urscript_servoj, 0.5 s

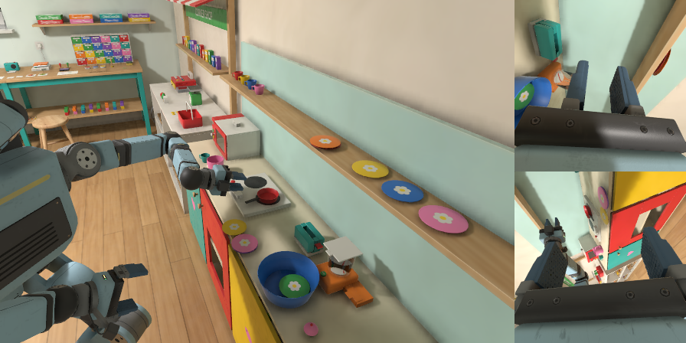R joints 113 18 -127 129 -8 -35 28, 441 58 212, 39 82 -42, -18 -38 -91, 94. L joints 24 76 -27 132 5 -94 -6, 514 528 276, 68 67 -29, 20 20 96, 30. Torso joints 120. Camera 932 -342 872, -33 80 -50, 92 38 1
servoj([1.9712, 0.3185, -2.2238, 2.2442, -0.1373, -0.6078, 0.4911]) # right
rq_move(0) # right
servoj([0.4134, 1.3248, -0.4634, 2.3011, 0.0938, -1.6320, -0.1064]) # left
rq_move(173) # left
set_torso([0.120])

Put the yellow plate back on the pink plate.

servoj([0.1115, 1.4646, -0.5551, 2.3273, -0.0504, -1.5301, 0.2410]) # left
